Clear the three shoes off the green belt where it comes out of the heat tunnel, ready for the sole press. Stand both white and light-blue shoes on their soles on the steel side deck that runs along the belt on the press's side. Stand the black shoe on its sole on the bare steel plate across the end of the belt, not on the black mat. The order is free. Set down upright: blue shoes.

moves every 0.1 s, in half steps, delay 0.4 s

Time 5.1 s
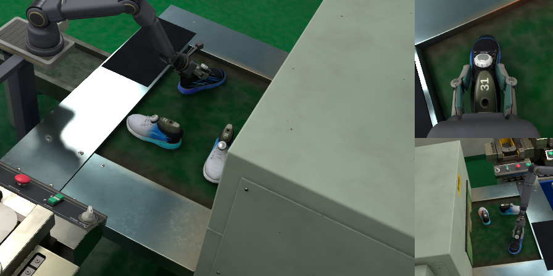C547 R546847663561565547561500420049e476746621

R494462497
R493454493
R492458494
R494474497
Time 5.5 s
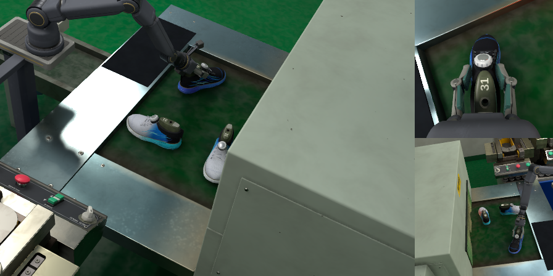C547 R546845662560565546561501420049e475745621

hold
hold
R499496499
R482488489500496497500
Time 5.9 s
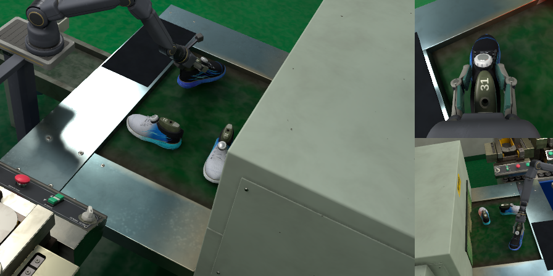C547 R544837661560565546561500421049e471738619

R460478477500492497500
R440478463500490497500
R422484452499488499500
R411490446500488500500
R408494446500490500500
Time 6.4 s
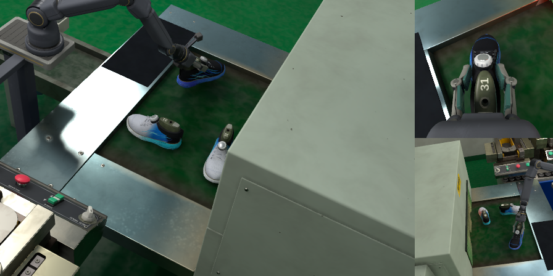C547 R542835660560564547562500421049e470737618

R405498446499490501500e460476455
R405498446500490503500
R404498447501490501500
R404500447500492500500
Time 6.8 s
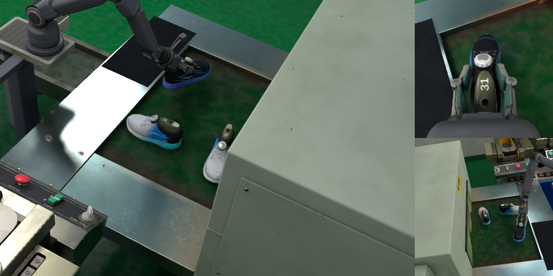C547 R526832651557564552568499427049e462729610

R402500448499492501500
R402498451500492503500
R400498452501494501500
R400498452500494500500
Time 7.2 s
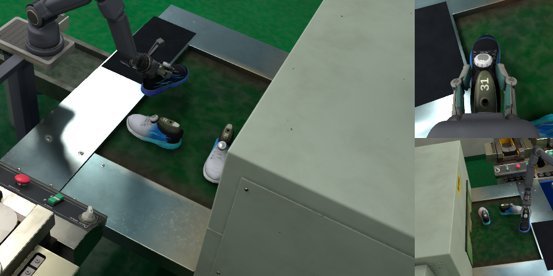C547 R505831639552564556573500432049e453724601

R400500455500494500500
R400504458500494500500
R406510461500494500500
R418518466499494501500
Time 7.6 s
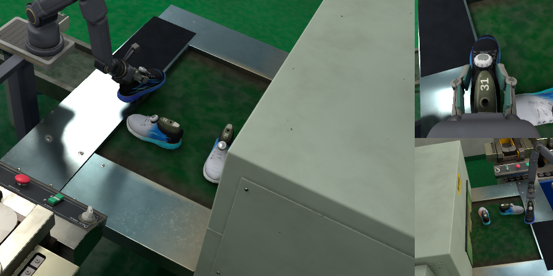C547 R484831628549565558576500435049e443721594

R442526477
R465530488500496500500
R483530493
R496524498500498503523
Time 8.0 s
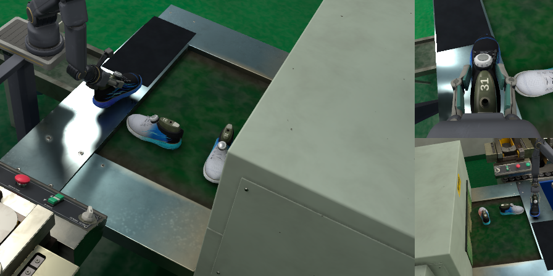C547 R463832619547565560579499439049e434721586

R500512500
R499502501500500500500
R497500500
hold
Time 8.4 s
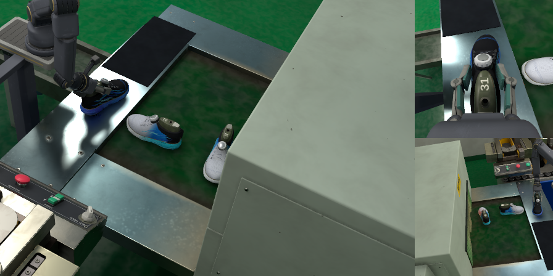C547 R454839615545565561581499441049e432727579

hold
hold
hold
hold
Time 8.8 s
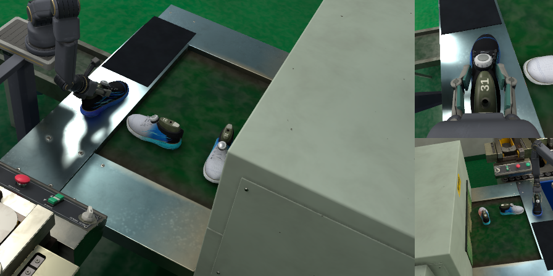C547 R454840615545566561581500441051e433728578

hold
R496476493
R494452487500502500500
R502440482500508500500
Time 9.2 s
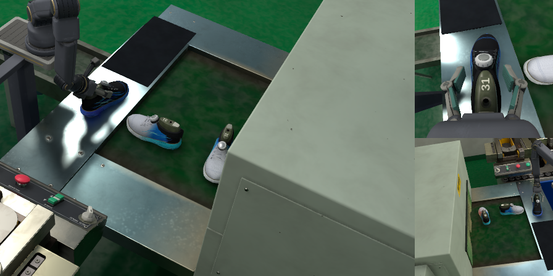C547 R454840615545566561581500441072e433728578

R519440480500514503500
R551452479500524506500
R585466477500532506460
R602478478500532503460
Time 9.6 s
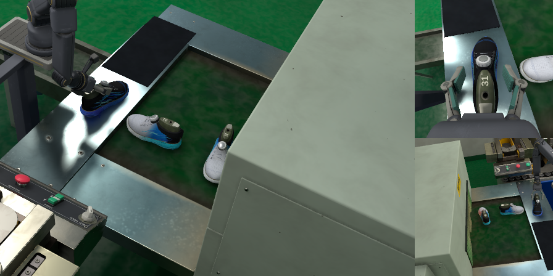C547 R453833613545566560580500440072e431723582

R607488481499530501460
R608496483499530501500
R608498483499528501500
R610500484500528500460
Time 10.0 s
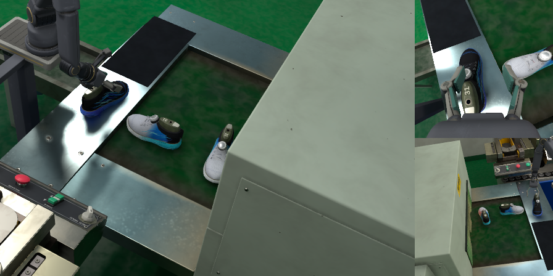C547 R466824608553568550567502426072e429713594

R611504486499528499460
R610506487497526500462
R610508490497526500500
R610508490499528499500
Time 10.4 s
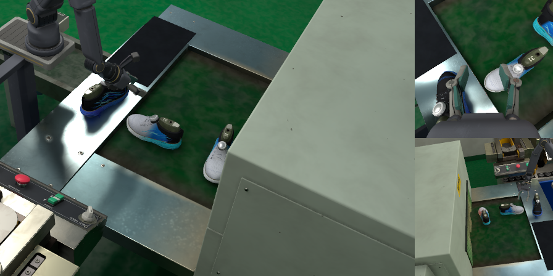C547 R490823604561569538550503413057e435713599

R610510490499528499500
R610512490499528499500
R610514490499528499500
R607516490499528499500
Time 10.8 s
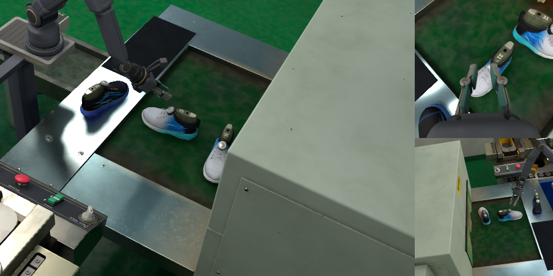C547 R514824602567570524532502405021e444717601

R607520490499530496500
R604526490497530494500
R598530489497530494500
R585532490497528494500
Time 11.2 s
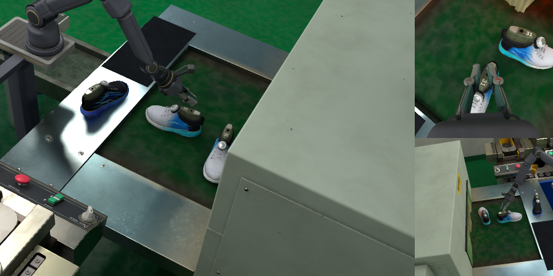C547 R538827599571569510512502401014e456725604

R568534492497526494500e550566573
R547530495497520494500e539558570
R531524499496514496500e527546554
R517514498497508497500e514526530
